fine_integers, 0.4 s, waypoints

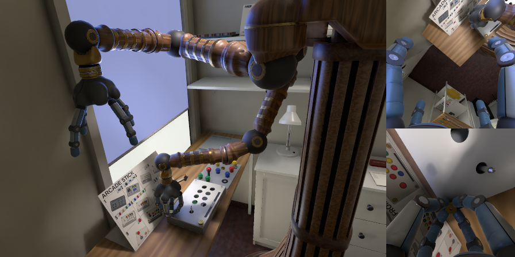R 527 229 918, 0 0 -100, -35 94 0, 19, tips 0 -18 178, 19 0 178, 0 20 178, -19 0 178. L 526 488 1449, 0 0 -100, 0 -100 0, 195, tips 0 110 179, 110 0 179, 0 -110 179, -110 0 179. Base. Camera -27 914 1722, 45 -80 -39, -88 -47 -7
52672,22854,91762,5608,-30890,-1,1889,0,-1804,17799,1913,-30,17838,33,2045,17835,-1918,-4,17832,52599,48763,144934,-31413,9,28,19540,0,10978,17881,10985,0,17878,0,-10985,17878,-10986,0,17877,0,0,0

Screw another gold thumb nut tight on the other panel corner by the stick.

52661,22894,91809,-7366,-30569,4,405,0,-1136,17429,844,-8,17256,27,917,17264,-871,-13,17270,52616,48776,144921,-31406,8,14,19540,0,10979,17881,10986,0,17877,0,-10987,17877,-10986,0,17877,-4,4,1
